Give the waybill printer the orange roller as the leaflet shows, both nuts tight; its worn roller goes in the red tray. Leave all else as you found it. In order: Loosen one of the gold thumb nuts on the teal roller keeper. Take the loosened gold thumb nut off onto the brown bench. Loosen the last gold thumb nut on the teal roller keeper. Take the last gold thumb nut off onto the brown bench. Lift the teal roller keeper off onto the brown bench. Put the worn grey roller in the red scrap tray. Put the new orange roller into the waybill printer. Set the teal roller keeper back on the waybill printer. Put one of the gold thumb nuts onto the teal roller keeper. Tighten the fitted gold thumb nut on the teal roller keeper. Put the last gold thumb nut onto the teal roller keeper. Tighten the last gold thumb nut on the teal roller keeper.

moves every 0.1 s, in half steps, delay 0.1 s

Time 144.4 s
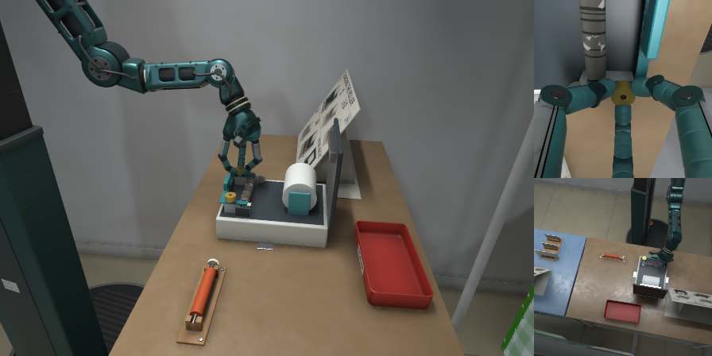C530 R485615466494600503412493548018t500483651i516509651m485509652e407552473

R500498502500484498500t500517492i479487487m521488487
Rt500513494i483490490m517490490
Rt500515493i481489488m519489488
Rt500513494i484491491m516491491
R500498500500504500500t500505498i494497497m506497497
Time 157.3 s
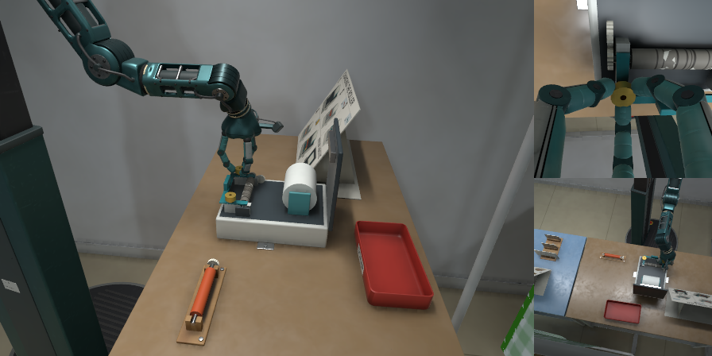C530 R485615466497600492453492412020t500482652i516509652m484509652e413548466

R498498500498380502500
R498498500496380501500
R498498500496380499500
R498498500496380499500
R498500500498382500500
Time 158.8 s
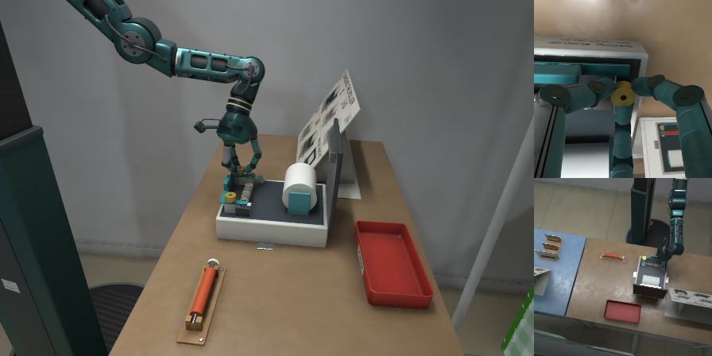C530 R485615466504600509543490589020t500482652i516510652m484509652e426540475

R500500502496380499500
R500500502496380498500
R500500502498380498500
R500500502500380498500
R500500502500392498500
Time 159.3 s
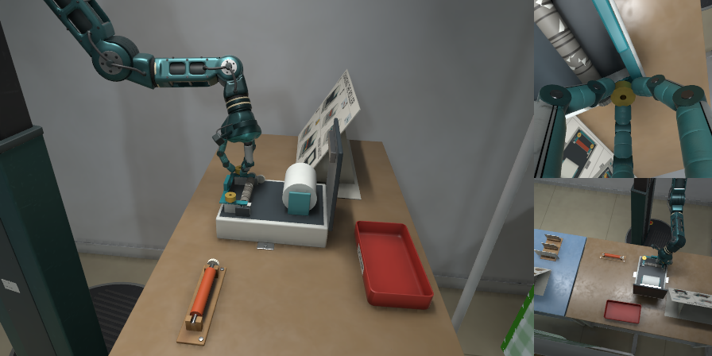C530 R485615466496600506444493582020t500482652i516509652m485509652e412550475

R500500500498412498500
R500500500498442498500
R500500500500472500500
hold
hold
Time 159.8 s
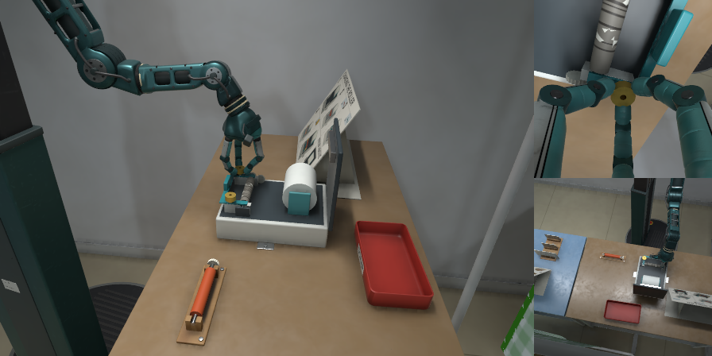C530 R485615466494600501405494530020t500482652i516510652m485509652e406553473

R500500500500504500500t500506497i492495496m508495496
R500498500500512500500t500502499i497498499m503498499
R500498500500534500500t500499500i501500500m499500500
R500498500500560500500t500499500i501501500
R498498500500590500500t500498500i502501500m498501500
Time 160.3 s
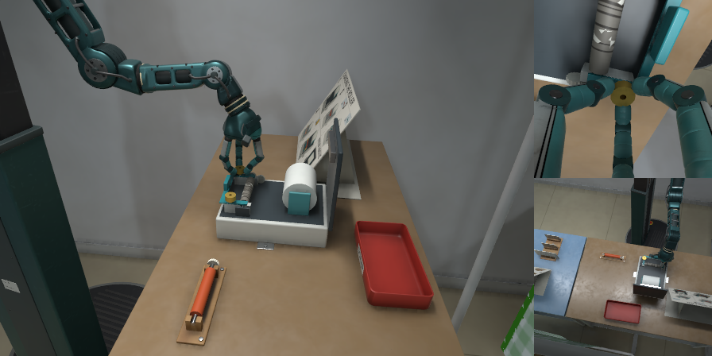C530 R485615466494600503411494545022t500480652i517510652m483510653e407552474

R498498500500608502500t500498500i502501500
R500500500502616502500t500496500i503502500m497502500
R500500500502618500500i502501500
R500500498502620500500t500498500m497502500
R500500500504620501500i501501500
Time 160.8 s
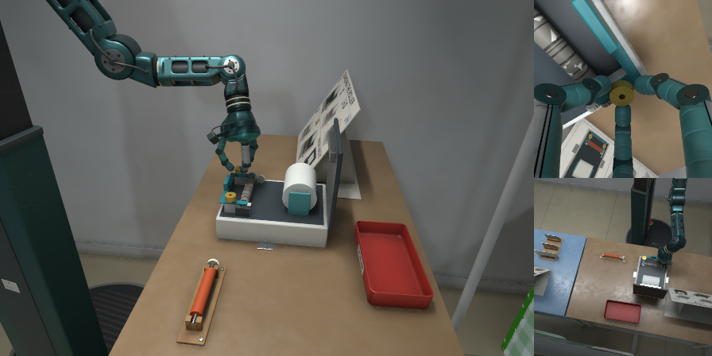C530 R485615466499600508486492599030t500476652i520512652m480511653e419545476

R500498500504618501500
R498500500504618501500t500499500
R498498500502618498500
R498498500502618498500
R500498500502618498500
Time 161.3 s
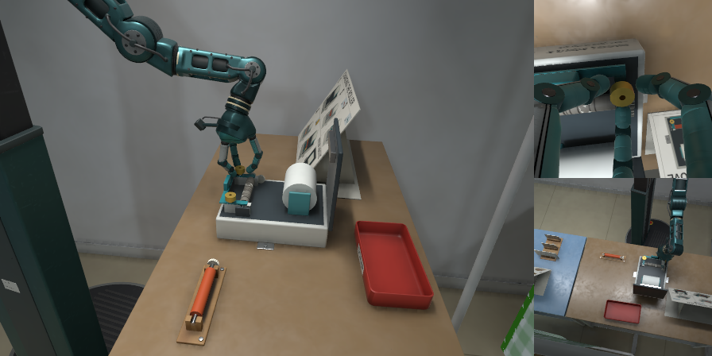C530 R485615467508599507572489569032t500475652i521512652m479512653e429537474

R500500502500618498500i501500500
R500500502500618500500
R500500500500618500500
R500500498502618500500
R500500500502618500500
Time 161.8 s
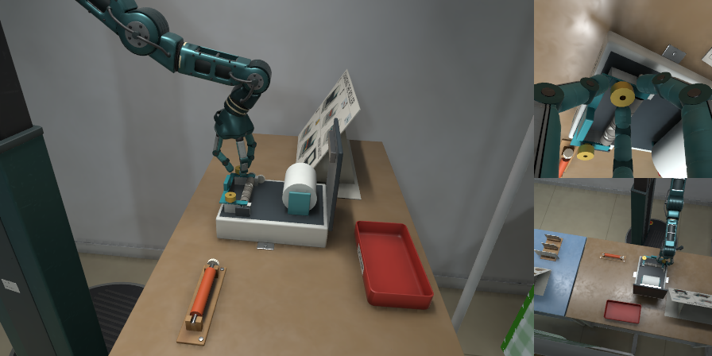C530 R485615467511599494592488463033t500475652i522513652m479512653e432534468

R500500500504618501500
R502500500504618501500
R500500498504618501500
R500500498504618501500
R500502500504618499500
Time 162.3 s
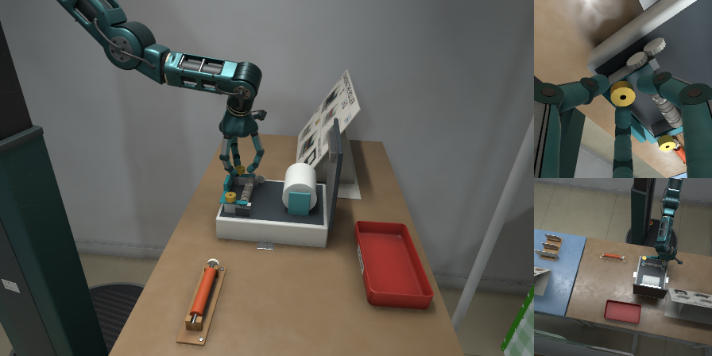C530 R485614466501600490514490402033t500475652i522513652m479512653e422543465

R500502500504618499500
R498500500502618498500
R498500498501616496500
R500502500501598496500
R500504502500574498500
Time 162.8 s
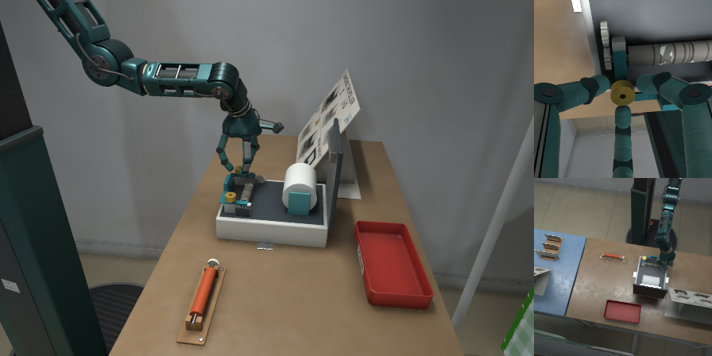C530 R485615466495600495429492430033t500475652i522513652m479512653e410550467

R502502502500542498500
hold
R500500500
hold
hold
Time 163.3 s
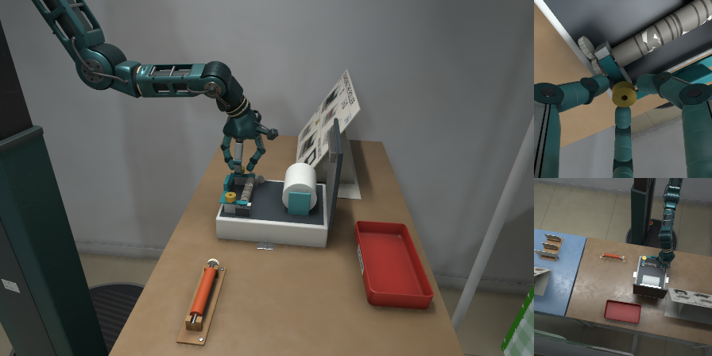C530 R485615467495600497409494459033t500475652i522513652m479512653e407552469

R498500500
Rt500505500i496498500m505497499
hold
Rm505497500
Rt500505500i496498500m504498500
Ri496498500
Rt500501499i498499499m502499499
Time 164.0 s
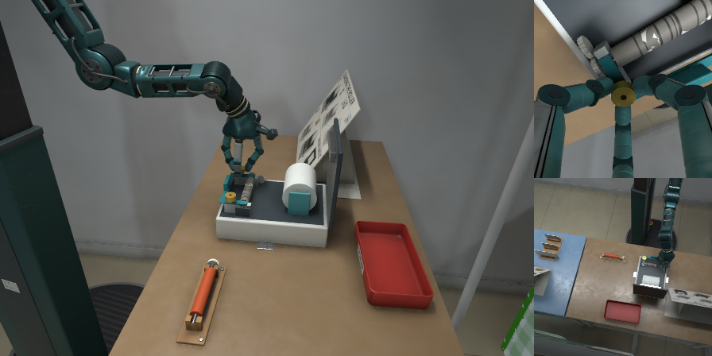C530 R485615466495600497409494459022t500481653i518510653m484510653e406552469

Rt500504497i493496496m507496496
Rt500508496i489494494m512493494
R500500500500486500500t500509496i489494494m512493494
R500498500500462502500
R500498500500430502500
R500500500498402502500
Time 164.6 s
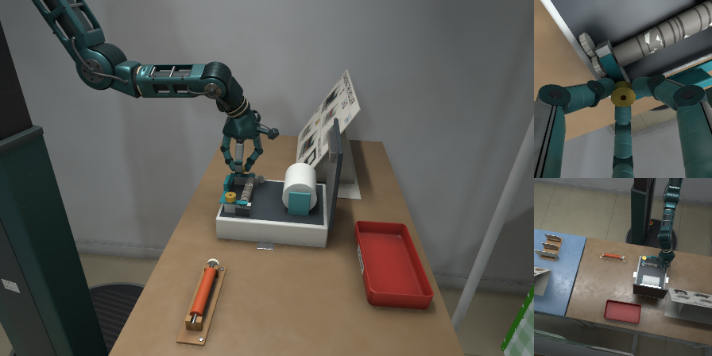C530 R485615466495600496415493448020t500481652i517510652m485509652e408552468

R500500500498386502500
R500498500498380502500
R500498500498380502500
R500500500498380502500
R500498500496380501500
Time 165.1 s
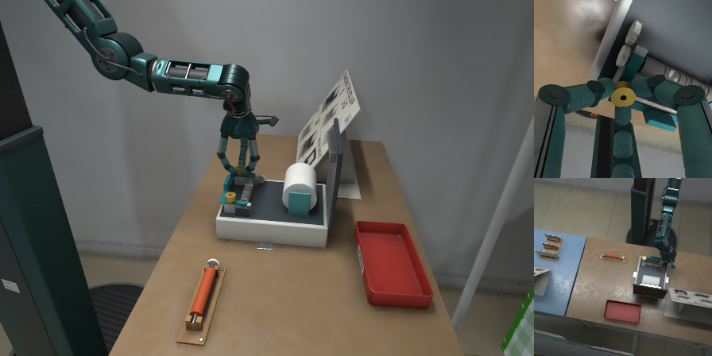C530 R485615466500600491493491401020t500482652i517510651m485509652e420544465

R498498500496380499500
R498498500496380499500
R498498500498380500500
R500498500498380500500
R500498500500380500500
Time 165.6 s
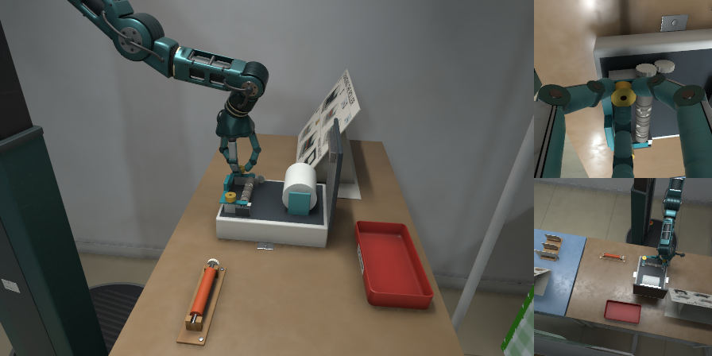C530 R485615466511599495588488454020t500482651i517510651m485509652e433533468

R500498500500380500500
R500498500500380500500
R500500500498380500500
R500500500498380502500
R502498500496380501500
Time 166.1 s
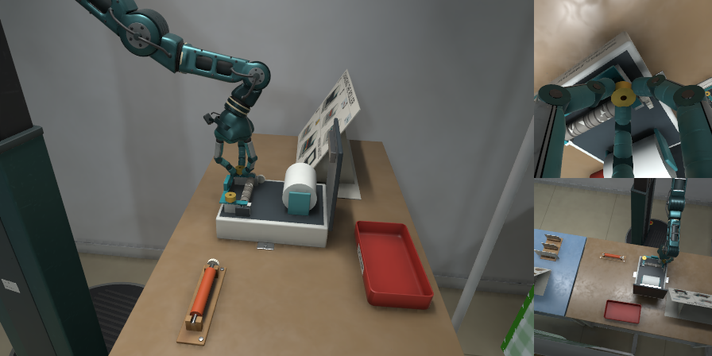C530 R485615466510599506588488546020t500482651i517510651m485509652e432534472

R502500500496378501500
R500500500496380499500
R500500502496380499500
R500500502496378498500
R500500502498378498500
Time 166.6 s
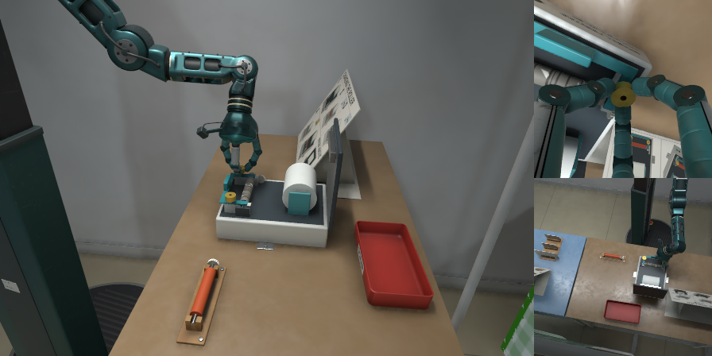C530 R485615466499600509504492600020t500482651i516510651m485509652e421544476

R500500502498380498500
R498500502499380496500
R498498502501392496500
R500498500502410496500
R500500500502440498500
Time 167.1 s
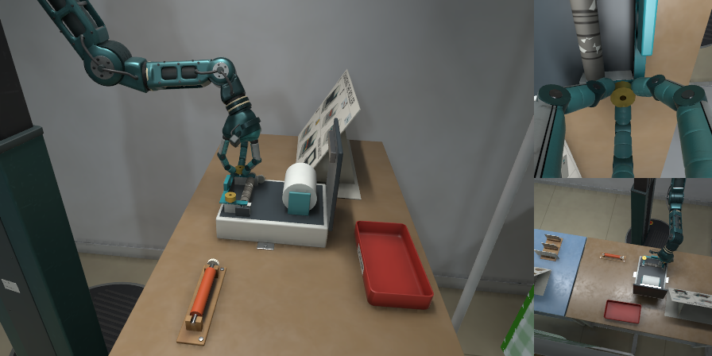C530 R485615466493600502412493548020t500481652i516509651m485509652e407552473

hold
R500498500500492498500
hold
hold
hold
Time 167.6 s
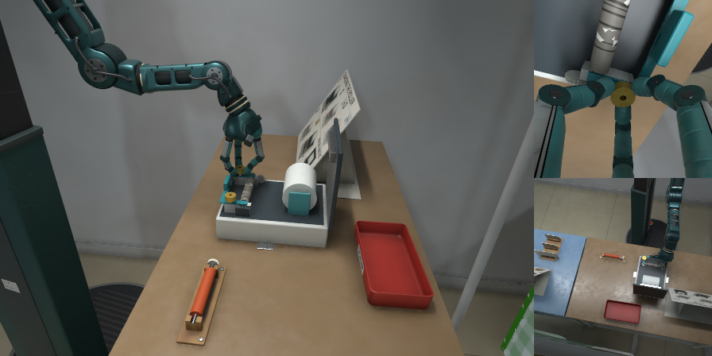C530 R485615466494600501405494530020t500482652i516509651m485509652e406553473

hold
R500500500500504498500t500506498i493496497m508494496
R500500500500512500500t500502499i497499499m503498499
R498498500500536500500t500499500i501500500m499500500
R498498500500562500500t500499500i501501500m499501500
R500498500502588500500t500498500i502501500m498501500
